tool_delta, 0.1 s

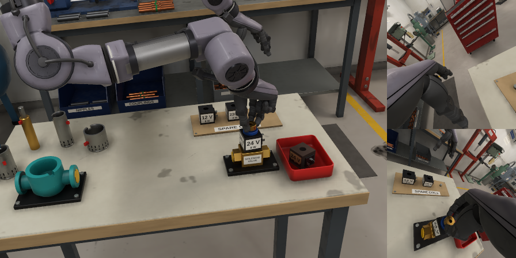R 93 469 746, 0 100 0, 59 1 81, 18, tips 14 30 124, 22 63 125, 5 62 124, -12 41 58, -27 38 54. L 138 455 1118, 0 100 0, -95 0 -30, 96, tips 15 12 123, 26 -105 124, 5 -106 125, -16 -106 122, -40 -102 103. Camera 589, -4 54 84, 100 8 0

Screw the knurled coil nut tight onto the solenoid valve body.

R501501501499500555485t504515496i499492498m500495498r500500500l500501499 L500500500500500500500
